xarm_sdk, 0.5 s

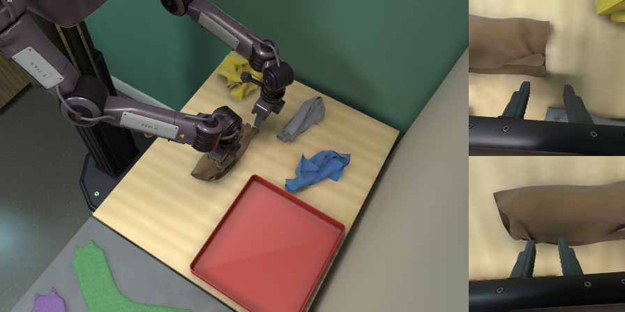R 478 -13 861, -3 0 -100, 0 100 0, 31. L 501 170 876, -12 -5 -99, 0 100 -5, 45. Base. Camera 799 -510 1957, -24 42 -88, 85 53 2
right.set_servo_cartesian([477.9, -13.2, 861.3, 180.0, -1.7, 179.9])
right.set_gripper_position(237)
left.set_servo_cartesian([501.4, 169.7, 876.5, -177.2, -7.1, 179.7])
left.set_gripper_position(351)
base.move(0.0, 0.0, 0.0)

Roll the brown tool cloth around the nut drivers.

right.set_servo_cartesian([473.6, -3.0, 847.5, 180.2, -0.2, 180.0])
right.set_gripper_position(206)
left.set_servo_cartesian([499.7, 175.8, 876.4, -176.3, -6.3, 179.9])
left.set_gripper_position(327)
base.move(-0.1, -0.1, 0.0)
